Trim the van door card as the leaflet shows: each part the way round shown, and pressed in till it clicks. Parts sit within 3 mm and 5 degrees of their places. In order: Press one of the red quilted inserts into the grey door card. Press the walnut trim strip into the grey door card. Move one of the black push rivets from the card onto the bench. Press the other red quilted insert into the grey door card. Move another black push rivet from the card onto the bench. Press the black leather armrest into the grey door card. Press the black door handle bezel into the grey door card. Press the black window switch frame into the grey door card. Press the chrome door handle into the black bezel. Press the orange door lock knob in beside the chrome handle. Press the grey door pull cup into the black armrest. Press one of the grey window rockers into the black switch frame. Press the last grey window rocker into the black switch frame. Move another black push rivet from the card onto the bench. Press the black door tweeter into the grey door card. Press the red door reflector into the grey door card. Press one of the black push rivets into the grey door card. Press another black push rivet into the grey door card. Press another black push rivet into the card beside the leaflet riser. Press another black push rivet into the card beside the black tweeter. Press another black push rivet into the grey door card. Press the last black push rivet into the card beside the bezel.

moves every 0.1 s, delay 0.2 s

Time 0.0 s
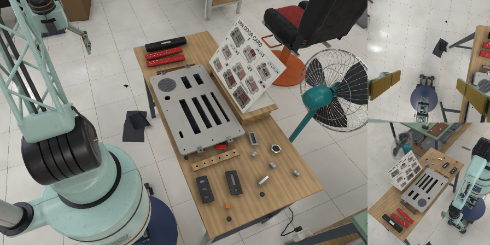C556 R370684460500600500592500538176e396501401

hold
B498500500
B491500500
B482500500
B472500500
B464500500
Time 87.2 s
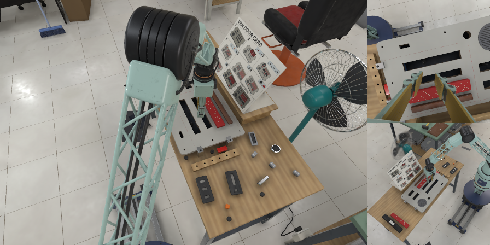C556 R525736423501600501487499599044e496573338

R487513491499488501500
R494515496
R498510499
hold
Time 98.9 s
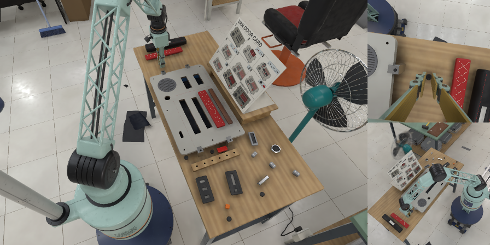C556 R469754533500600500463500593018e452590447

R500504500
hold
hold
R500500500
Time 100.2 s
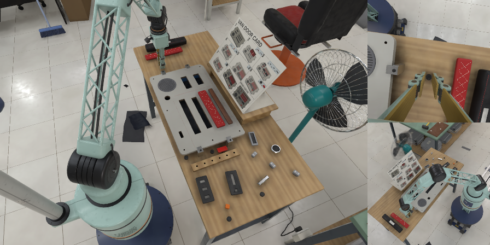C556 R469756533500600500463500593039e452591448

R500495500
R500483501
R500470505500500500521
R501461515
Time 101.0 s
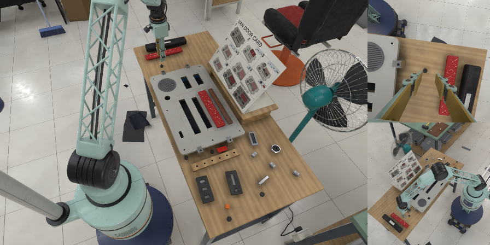C556 R470738541500600500463500593060e451589447

R503510538
R501516521
R500516508
hold
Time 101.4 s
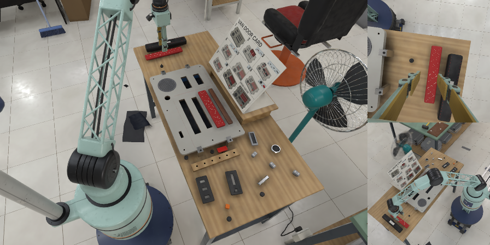C556 R471739560500600498463502593060e452603458

R500502501
hold
hold
hold
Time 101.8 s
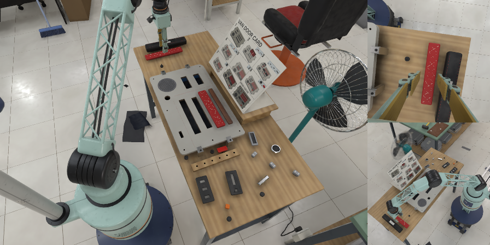C556 R471742561500600499463500593060e452603458

R500509501
R500518502
R500520502
R500514501
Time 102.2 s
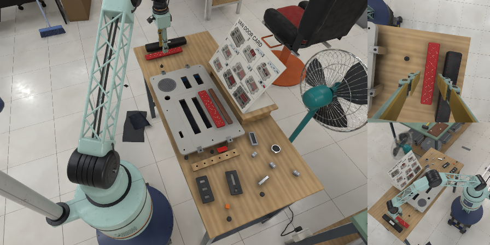C556 R471745561500600500463500593060e452605459

R500509500
R500507500
R500504500
hold
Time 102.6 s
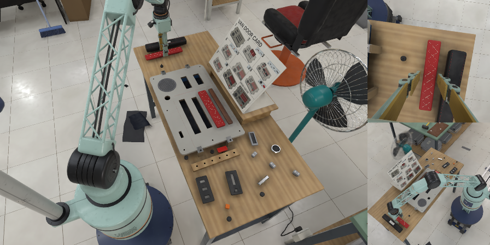C556 R471751561500600499463500593060e453608461

hold
R500500500501499500475
hold
R500500500500500500500
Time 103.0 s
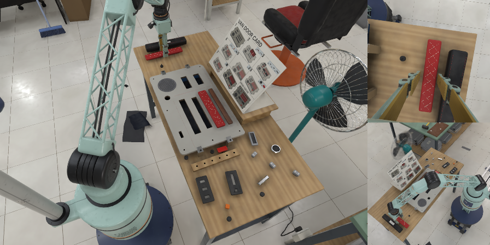C556 R471752561500600500463500593060e453608461

hold
hold
hold
hold
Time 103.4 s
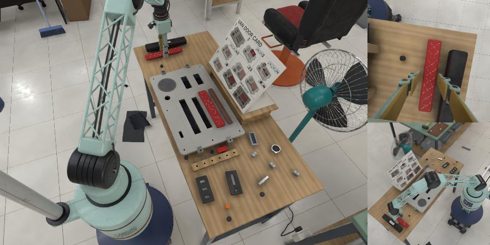C556 R471752561500600500462500593060e453608461

hold
hold
hold
hold
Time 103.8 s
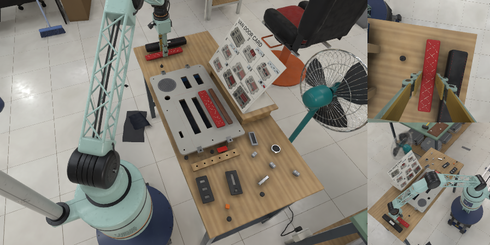C556 R471752561500600500462500593047e453608461

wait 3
R500486499
R502472497
R506461486500503500500
R511462475499506500500
R516467463499510500500
R521476456499513500500
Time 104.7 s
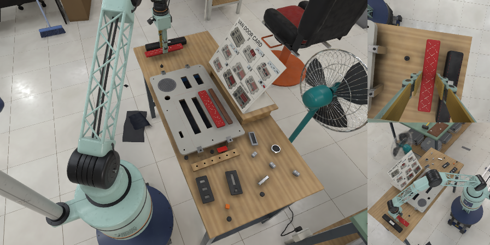C556 R473740557500600501465499594047e453597453

R523487452498515501500
R523491450498516501500
R523496450497517500500
R523498449497518500500
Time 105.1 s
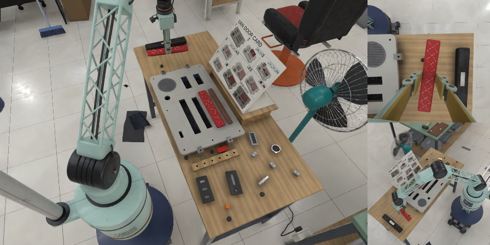C556 R482731538500600502485498599047e457582438

R523499451498519500500
R522499452498519500500
R521500452497519500500
R522500454497519500500
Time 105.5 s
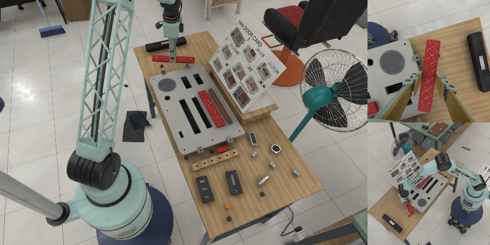C556 R492730516500600502513498599047e462572425

R522500454498518500500
R521500454498518500500
R521500454498519499500
R521500454498519499500
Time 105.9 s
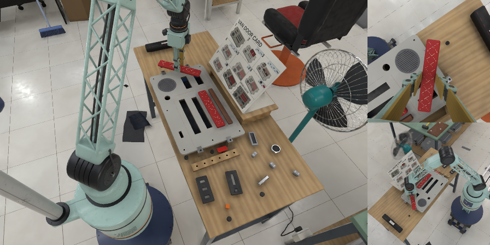C556 R501730496499600502540499592047e467565413

R522500453498519500500
R522500452498519500500
R523500451498518500500
R523500450498518499500
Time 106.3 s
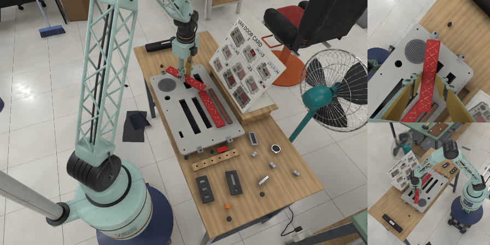C556 R511730476499600502565499576047e471560401

R523500451498518499500
R523500450497517500500
R524501450497515500500
R522502452498514500500
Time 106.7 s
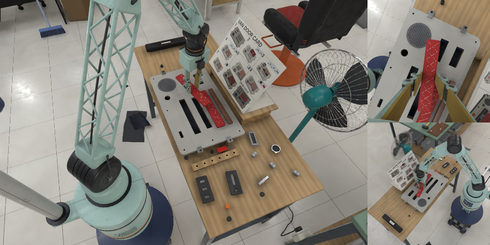C556 R521730454500600502583499555047e475555389

R518509459498511499500
R514517470498507499500
R508520484
R503518495
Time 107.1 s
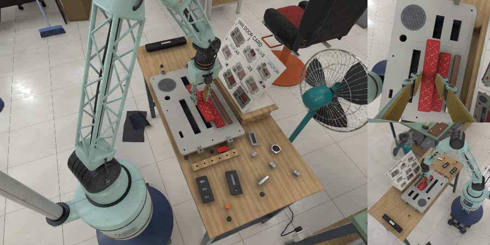C556 R529733435499600503592500539047e481554382

R500511501498500498500
hold
R500499500
hold
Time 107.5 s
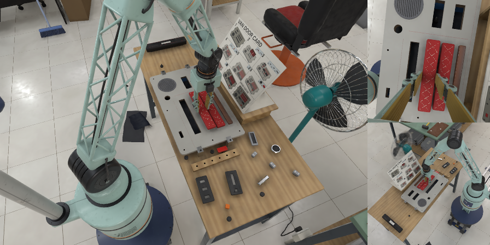C556 R531739433500600500593500537047e484557385

hold
hold
hold
R500500499
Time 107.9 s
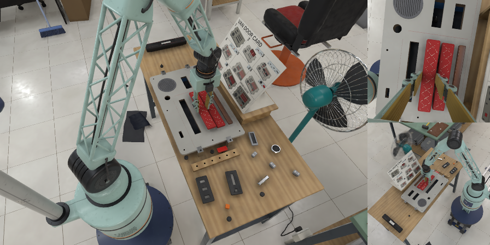C556 R531739433500600500593500537047e484557385

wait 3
R500500500
R500502500
R500503499
R500503499
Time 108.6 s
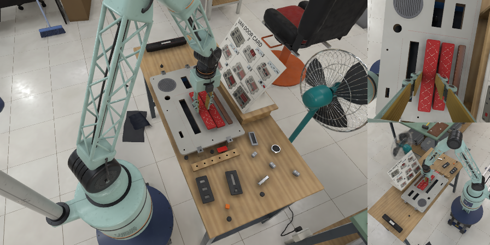C556 R531739433500600500593500537047e484557385

R499503500
R500503500
R500502500
R500501500
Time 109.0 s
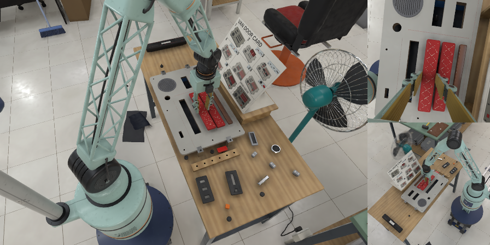C556 R531740432500600500593500537047e485557386

hold
hold
hold
R500500500500501501515
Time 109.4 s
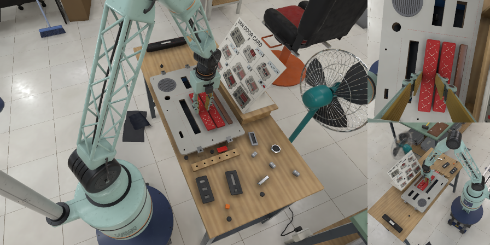C556 R531741432500600500593500537047e485557386

R500500500500500501510
R500500500500500500500
hold
R500499500
R500497500
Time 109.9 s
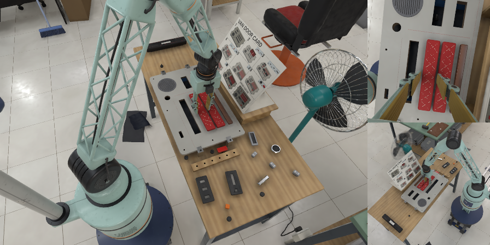C556 R531741432500600500593500537057e485558386

R500496500500500500460
R500498500500500500460
R500500500500500500468
hold
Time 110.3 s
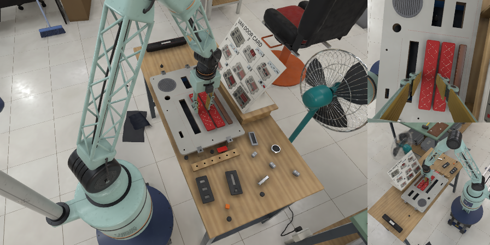C556 R531740432500600500593500537041e484557386

hold
hold
R500501500
R500504500
R500505500
